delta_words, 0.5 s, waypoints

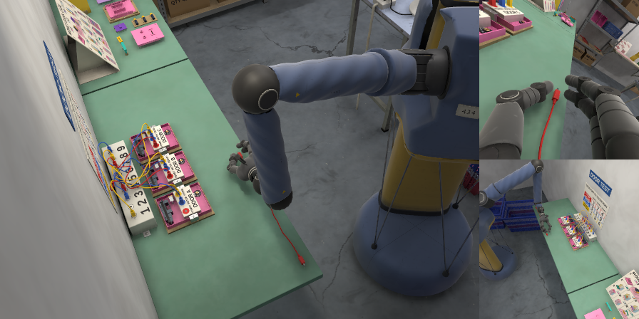R -111 1326 1099, -36 39 85, 75 -42 51, 20, tips 0 -22 177, 15 20 178, -15 21 178. Base. Camera 1375, -6 78 63, 100 8 0

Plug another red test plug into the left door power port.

R right 4 down 8 away 4 tipnear 1 ccw 1 tipright 1 close 7t500506498i500497499m500496499 B500500500
